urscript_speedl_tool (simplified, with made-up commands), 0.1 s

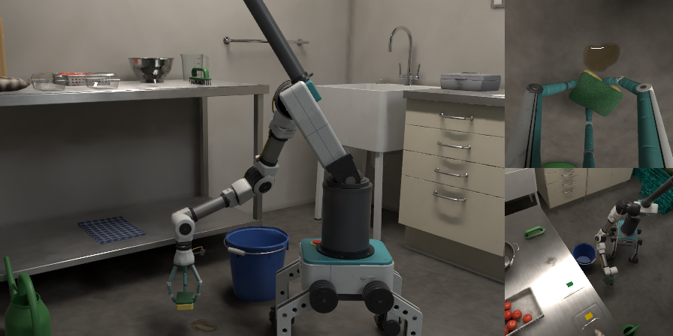R -256 928 1902, 0 100 -1, 10 -1 -100, 56, tips 0 -29 200, 32 19 200, -32 19 200. Base. Camera 1050, 0 21 98, 100 -1 0

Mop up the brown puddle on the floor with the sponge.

speedl(in_tool([0.000, 0.000, 0.000, 0.00, 0.00, 0.00]), a=5)
rq_move(195)
set_thumb([0.000, 0.000, 0.000])
set_index([0.000, 0.000, 0.000])
set_middle([0.000, 0.000, 0.000])
set_base([0.000, 0.000, 0.00])
